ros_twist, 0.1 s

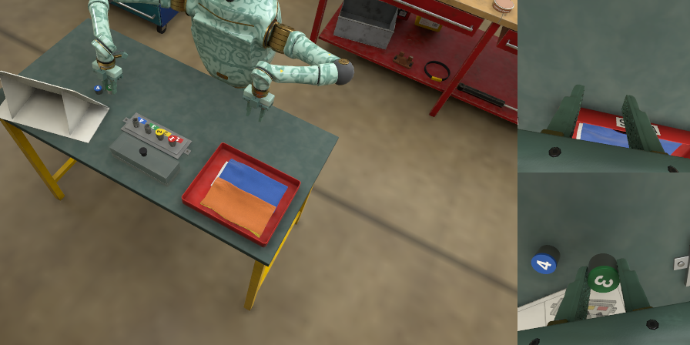R 540 -322 919, 17 0 -99, 2 100 0, 31. L 397 281 978, 15 -1 -99, 0 100 -1, 44. Base. Camera 1377 665 2271, -49 -16 -85, -45 89 9

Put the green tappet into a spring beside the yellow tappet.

right_twist: {linear: {x: 0.001, y: 0.135, z: 0.111}, angular: {x: 0.00, y: 0.00, z: 0.00}}
right_gripper: {position: 0.025}
left_twist: {linear: {x: 0.000, y: 0.000, z: 0.000}, angular: {x: 0.00, y: 0.00, z: 0.00}}
left_gripper: {position: 0.044}
cmd_vel: {linear: {x: 0.000, y: 0.000}, angular: {z: 0.00}}
